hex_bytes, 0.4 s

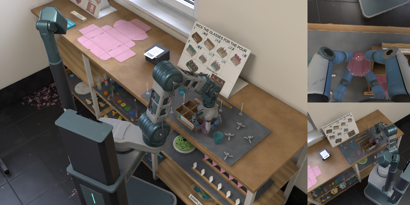R 215 1318 1156, 0 100 0, 4 0 100, 44, tips 0 -31 158, 32 0 158, 0 33 158, -31 0 158. Base. Camera 1385, -3 70 71, 100 4 0

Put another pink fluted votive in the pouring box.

8087FD7AC800800800D4480083C7E97A48007DA80079A7DF85E8007DB800800800
